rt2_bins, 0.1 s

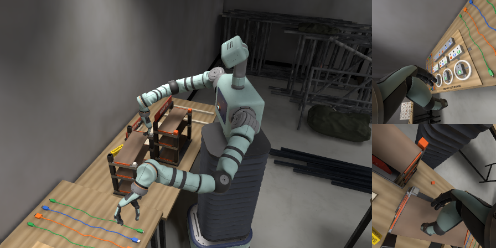R 503 -143 339, 50 -32 -80, -54 61 -58, 44, tips 12 11 104, 18 67 105, 3 68 105. L 565 542 432, -5 45 -89, -99 -13 -2, 44, tips 13 -11 105, 18 -67 105, 4 -67 105. Base. Camera 461 1196 1336, -13 -80 -59, -99 15 1

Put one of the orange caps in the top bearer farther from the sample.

0 125 108 139 140 129 107 114 128 128 128 128 128 128 128 128 128 128 128 128 128 128 128 116 128 128 128 128 128 128 128 128 128 128 128 128
